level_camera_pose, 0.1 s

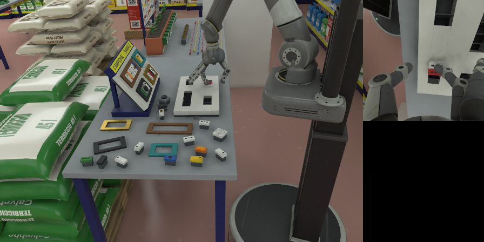R 125 702 1439, 5 100 0, -100 5 8, 54, tips 0 -39 176, 30 124 157, 0 38 179, -30 124 157. Base. Camera 773, -4 55 84, 100 7 0
R531676610505600500400505508054t500500500i500500500m500500500r500500500 B500500500

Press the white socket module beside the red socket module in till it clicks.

R528672608506600499401506514056i500499501m500502501r500499501
